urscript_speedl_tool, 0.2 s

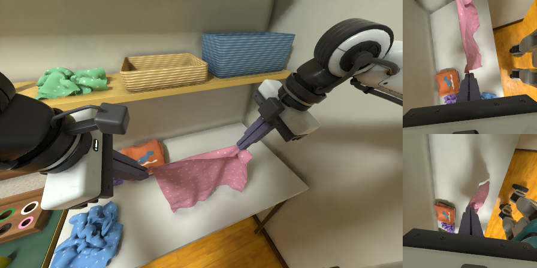R 119 268 273, -33 92 21, 33 32 -89, 2. L -140 271 180, 16 91 38, 33 32 -89, 2. Base. Head -12 40. Camera 1377, 0 64 77, 100 0 0

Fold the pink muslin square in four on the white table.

speedl(in_tool([-0.004, 0.014, 0.050, -0.10, -0.01, 0.03]), a=5) # right
rq_move(254) # right
speedl(in_tool([-0.026, 0.011, 0.040, -0.07, 0.00, -0.03]), a=5) # left
rq_move(255) # left
set_base([0.000, 0.000, 0.00])
set_head([0.00, 0.00])
